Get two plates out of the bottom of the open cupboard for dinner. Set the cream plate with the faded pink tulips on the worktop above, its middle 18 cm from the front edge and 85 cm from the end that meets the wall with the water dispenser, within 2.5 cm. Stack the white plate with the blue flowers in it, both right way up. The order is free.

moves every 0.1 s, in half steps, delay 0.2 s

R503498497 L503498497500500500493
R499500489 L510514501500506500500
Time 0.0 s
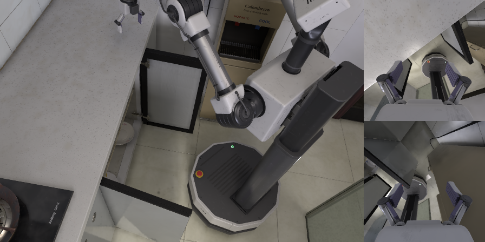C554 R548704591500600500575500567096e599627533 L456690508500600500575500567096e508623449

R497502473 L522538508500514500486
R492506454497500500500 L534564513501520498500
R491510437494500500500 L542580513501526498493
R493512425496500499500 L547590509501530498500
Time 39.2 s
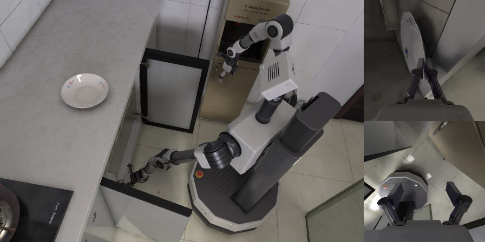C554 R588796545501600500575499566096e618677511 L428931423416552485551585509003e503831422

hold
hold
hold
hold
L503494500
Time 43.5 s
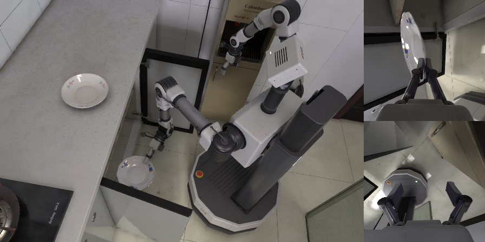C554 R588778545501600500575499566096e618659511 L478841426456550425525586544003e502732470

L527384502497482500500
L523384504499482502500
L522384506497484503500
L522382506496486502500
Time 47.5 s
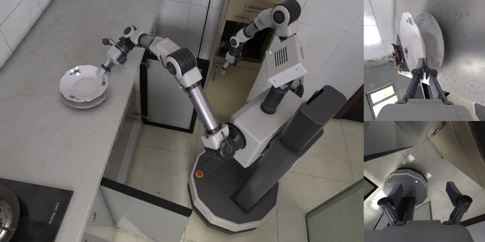C554 R588778545501600500575500566096e618659511 L425726471440554442539584538003e510677445

hold
L504502501503500500500
L504508501505500497500
L504514501505500494500
L504518501505500494500
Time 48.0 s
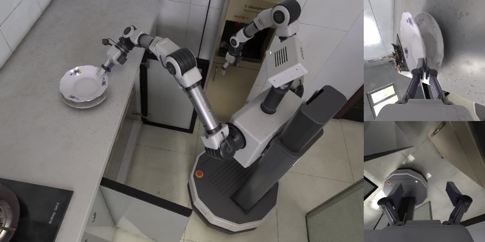C554 R588778545501600500575500566096e618659511 L426727471440556442540583539003e510677445

L503518500504500495500
L503518500503500497500
L503514500
L503510500
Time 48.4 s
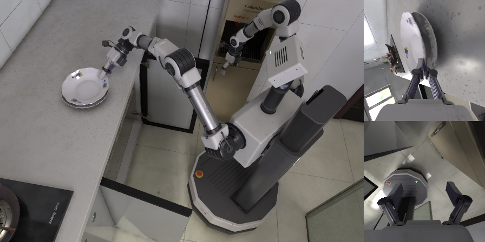C554 R588778545501600500575500566096e618659511 L426731471443561445544579542003e509678445

L503504500
hold
hold
L500500497503500500510
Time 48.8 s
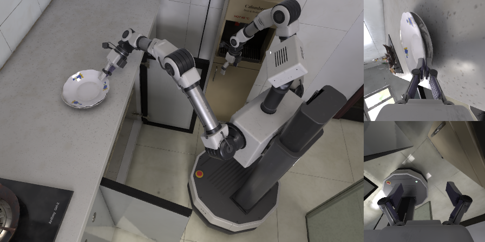C554 R588778545501600500575500566096e618659511 L426733471443561445544579542003e509678445

L498498496503500500507
L500498494
L498498496
L503496500
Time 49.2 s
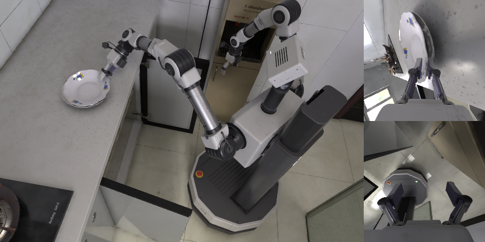C554 R588778545501600500575500566096e618659511 L426733471443562446544579543012e508678445

L507494504
L512494508
L513498509
L513504509
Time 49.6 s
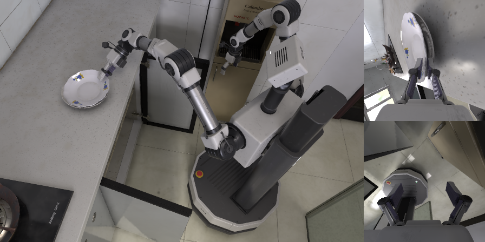C554 R588778545501600500575500566096e618659511 L426732472443562445545579543013e509678445

L512508510
L512510510
L515508513
L521500518
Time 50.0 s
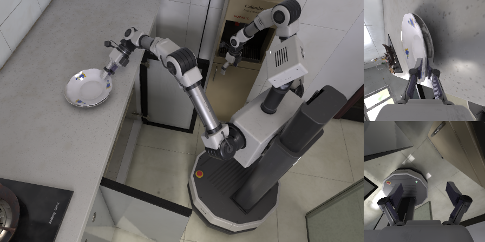C554 R588778545501600500575500566096e618659511 L429733474443562445544579543012e511678447

L529492525500500500517
L533482529
L535474530500500500540
L533466529501500498529
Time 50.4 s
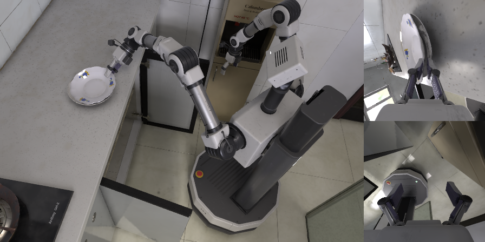C554 R588778545501600500575500566096e618659511 L433732478443561445544579543026e515678450

L535458530501500498540
L533454529500500500535
L529454525
L523464520
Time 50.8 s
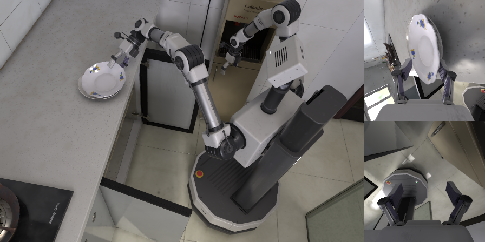C554 R588778545501600500575500566096e618659511 L440725485443562445545579543082e520678453

L516474512
L509486505
hold
hold
